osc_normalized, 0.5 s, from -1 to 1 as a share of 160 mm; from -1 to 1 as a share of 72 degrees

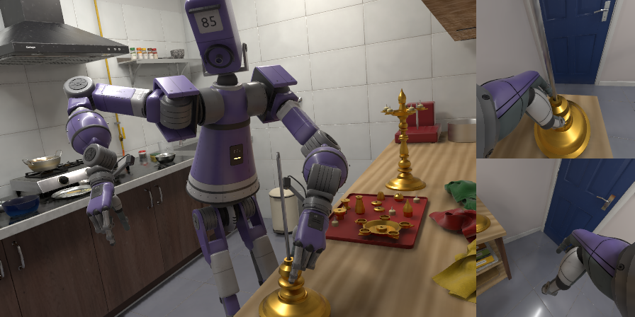R 202 -457 171, 14 21 -97, 82 -57 0, 52, tips 15 1 124, 15 93 125, 7 43 75, -10 40 66. L 546 -169 97, -23 -35 -91, -81 58 -2, 27, tips 13 -18 124, 14 -76 125, 6 -45 63, -10 -43 56. Base. Camera 1151 -591 505, -86 46 -19, 49 86 -12

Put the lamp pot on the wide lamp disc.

[0.000, 0.000, 0.000, 0.000, 0.000, 0.000, -0.08, 0.000, 0.000, 0.000, 0.000, 0.000, 0.000, 0.000, 0.000, 0.000, 0.000, 0.000, 0.000, 0.000, 0.000, 0.000, 0.000, 0.000, 0.000, 0.08, 0.005, 0.068, 0.001, 0.004, -0.087, 0.003, 0.000, 0.004, 0.035, 0.000, 0.003, 0.032, 0.000, 0.000, 0.000]
